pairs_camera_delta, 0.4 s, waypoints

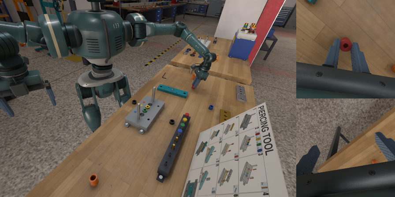R -393 29 488, -7 79 61, 84 -28 47, 110. L 328 -95 1009, -27 76 58, -3 -61 79, 23. Base. Camera 549, 6 -79 -61

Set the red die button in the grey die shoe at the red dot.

R: position x=-1 y=+0 z=+0 | L: position x=-25 y=-11 z=-44 rotation rx=-0.8 ry=+9.4 rz=+7.2 grip=-10 | base forward=+0 left=+0 turn_left=+0.0
